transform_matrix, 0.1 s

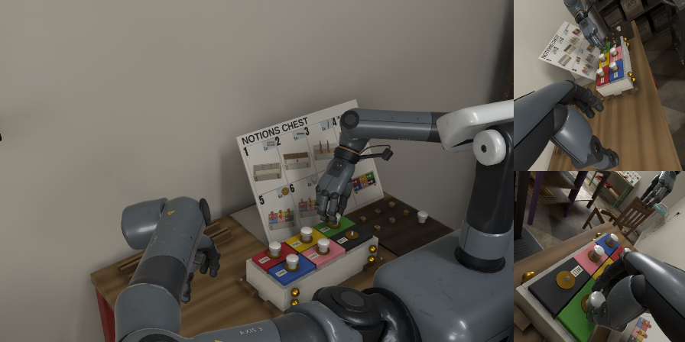R 570 -187 119, 0 -1 -100, -30 95 -1, 21, tips 17 27 124, 25 65 125, 6 65 125, -13 40 64. L 438 260 209, 1 0 -100, -52 85 0, 66, tips 17 -6 124, 27 -88 125, 6 -88 125, -13 -40 67. Base. Camera -333 623 936, 73 -47 -50, -54 -84 0
right matrix: -0.953 -0.304 0.004 0.570 -0.304 0.953 -0.008 -0.187 -0.002 -0.009 -1.000 0.119; gripper: 0.021; thumb: 0.017 0.027 0.124; index: 0.025 0.065 0.125; middle: 0.006 0.065 0.125; ring: -0.013 0.040 0.064
left matrix: -0.853 -0.522 0.006 0.438 -0.522 0.853 -0.001 0.260 -0.005 -0.004 -1.000 0.209; gripper: 0.066; thumb: 0.017 -0.006 0.124; index: 0.027 -0.088 0.125; middle: 0.006 -0.088 0.125; ring: -0.013 -0.040 0.067
base: 0.000 0.000 0.000

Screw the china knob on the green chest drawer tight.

right matrix: -0.996 0.084 0.007 0.569 0.084 0.996 -0.003 -0.187 -0.007 -0.002 -1.000 0.118; gripper: 0.007; thumb: 0.018 0.033 0.123; index: 0.025 0.061 0.125; middle: 0.006 0.062 0.124; ring: -0.013 0.040 0.060
left matrix: -0.853 -0.522 0.006 0.438 -0.522 0.853 0.000 0.260 -0.005 -0.003 -1.000 0.209; index: 0.028 -0.088 0.125
